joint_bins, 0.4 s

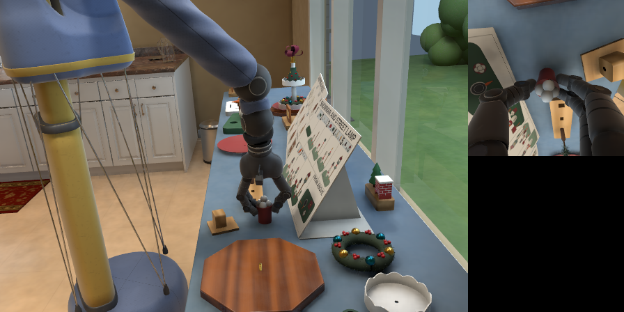R joints 86 106 -131 95 -40 8 -62, 271 -835 50, 13 17 -98, -76 65 1, 34, tips 0 -29 177, 15 27 178, -15 29 178. Torso joints 917. Base. Camera -253 -1685 570, 43 83 -35, 87 -48 -8

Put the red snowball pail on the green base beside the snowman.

126 128 130 129 128 128 128 32 128 128 128 128 128 128 128 128 128 130 128 128 128
